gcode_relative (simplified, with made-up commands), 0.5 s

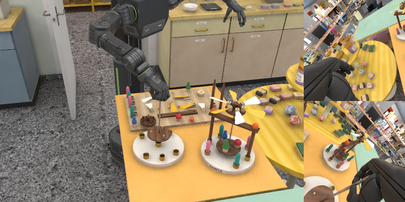R 611 -504 254, 8 -5 -100, 93 37 6, 0, tips 15 32 90, 16 46 91, 5 38 53, -9 35 47, -18 36 42. L 550 147 401, 0 0 -100, -100 0 0, 81, tips 13 10 103, 18 -89 104, 3 -90 105, -11 -90 102, -24 -88 86. Base. Camera 1245 -1246 909, -56 61 -56, 74 67 -1

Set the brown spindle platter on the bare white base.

T1 G91 G1 X0.7 Y-1.9 Z-8.5 A0.0 B0.0 C0.0 S0.5
